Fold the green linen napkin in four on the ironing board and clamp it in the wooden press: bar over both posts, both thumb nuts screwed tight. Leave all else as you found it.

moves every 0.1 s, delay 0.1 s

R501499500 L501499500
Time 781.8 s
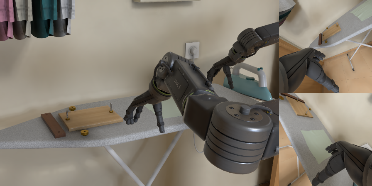C519 R574597564500600500425500566081t513490603i518589604m503590605r489590602l476588586e664542573 L502596465500600500575500434081t513510603i518411604m503410605r489410602l476412586e536562376

Lm500501500
Li498500500m500516499r500509501l500502501
Li497500500m500537488r500536496l502520506
Li496500500m501548468r502554473l505545497
Li497500500m502537463r502546457l506552474
Li498500500m502517472r502522461l504535460
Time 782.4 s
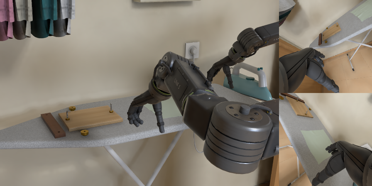C519 R574597564500600500425500566081t513490603i518589604m503590605r489590602l476588586e664542573 L502596465500600500575500434063t513510603i514411604m504459578r491463580l480455584e536562376

Lr501504479
Lm500502494l500501486
Lm500501496r500500498l501500498
Rm500499500 Lr500500496l500500498
Ri498500500m500484499r500491501l500498501 Lr500499497
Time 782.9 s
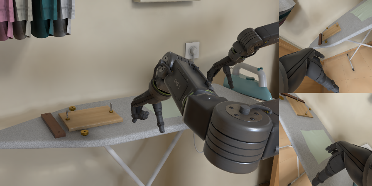C519 R574597564500600500425500566081t513490603i518589604m503590605r489590602l476588586e664542573 L502596465500600500575500434061t513511603i513411604m505464564r492467559l482468553e536562376

Ri496500500m500463488r500464495l502480506 Lr500500498
Ri496500500m501452468r502446473l505455497
Ri497500500m502463463r502455456l506448474
Rm502482472l504465460
hold
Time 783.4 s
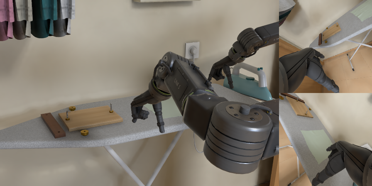C519 R574597564500600500425500566062t513490603i513589604m505539573r491534570l481537575e664542573 L502596465500600500575500434061t513511603i513411604m505464563r492466556l482468550e536562376

Rm500498494l500499486
Rm500500496r500500498l501500498
Rr500500498l501500498 L502499502
Rm500501498l500501498 L506498510500503501500
Rr500500498 L514496525501507502500
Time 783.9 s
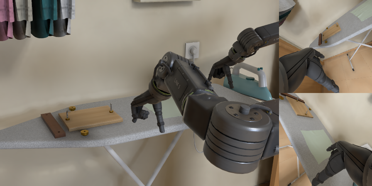C519 R574597564500600500425500566061t513489603i513589604m505536563r491533558l483532552e664542573 L502596466500600500575500434061t513511603i513411604m505464563r492466556l482468550e536561376

L525494544501512503500
L538492562502517503500e477485543
Rr500500499 L554492576502522504500e474480557
R502500500 L572493584503527504500e476475570
L591496587503530503500e480473582
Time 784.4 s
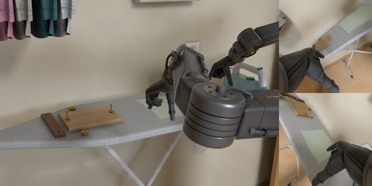C519 R574597564500600500425500567061t513489603i513589604m505537562r491533556l482533550e664542573 L515594487496600502559504419061t513511603i513411604m505464563r492466556l482468550e529557389

L607501582502533502500e487473590
L621506572501535501500e495476595
L628511558500536499500e506477596
L630516541499535498500e515480593
L625520524498533498500e522482585
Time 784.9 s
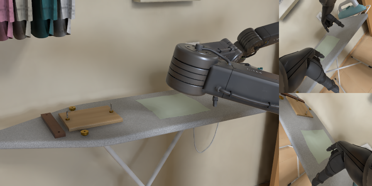C519 R575597564500600500425500566061t513489603i513589604m505537562r491533556l482533550e664542573 L559595518495600505517505402061t513511603i513411604m505464563r492466556l482468550e524546425

L613521509497529497500e527489576
L597521498497525497500e527492562
L577518492497520497500e526495549
L555514491497515498500e519497534
L533508492
